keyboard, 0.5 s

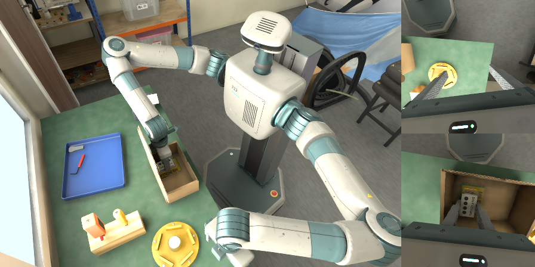R -170 975 599, 1 100 0, 44 0 -90, 44. L 63 815 181, 0 100 0, 63 0 -78, 128. Base. Camera 1815, -1 78 62, 100 1 0

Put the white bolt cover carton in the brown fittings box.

R> a1 z7
